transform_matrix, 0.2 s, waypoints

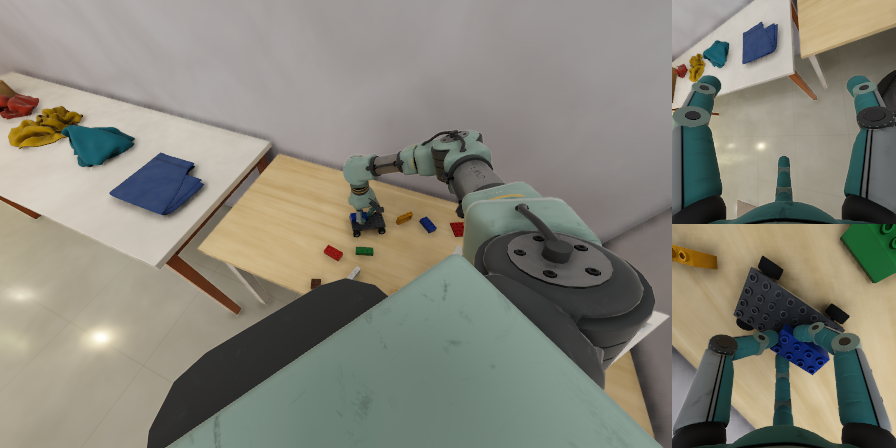R 480 -413 55, -8 -18 -98, 39 90 -20, 24, tips 0 -16 143, 21 9 145, -20 9 145. L 346 465 495, 66 -35 -66, -56 -82 -12, 142, tips 0 82 147, 71 -41 147, -71 -41 147. Base. Head -32 55. Camera 85 -37 757, 49 -31 -82, -53 -85 0
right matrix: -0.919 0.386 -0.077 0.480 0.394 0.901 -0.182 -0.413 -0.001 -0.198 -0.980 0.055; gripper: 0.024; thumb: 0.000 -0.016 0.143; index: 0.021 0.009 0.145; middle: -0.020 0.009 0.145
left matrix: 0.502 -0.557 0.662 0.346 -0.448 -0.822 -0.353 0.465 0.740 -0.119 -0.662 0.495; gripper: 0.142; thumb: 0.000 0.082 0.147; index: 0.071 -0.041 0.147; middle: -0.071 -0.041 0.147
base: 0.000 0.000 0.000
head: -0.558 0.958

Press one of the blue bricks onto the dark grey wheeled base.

right matrix: -0.919 0.386 -0.079 0.479 0.394 0.901 -0.182 -0.413 0.000 -0.199 -0.980 0.046; gripper: 0.009; thumb: 0.000 -0.003 0.136; index: -0.013 -0.002 0.123; middle: 0.014 -0.002 0.123
left matrix: 0.501 -0.557 0.662 0.346 -0.448 -0.822 -0.352 0.465 0.740 -0.120 -0.662 0.495
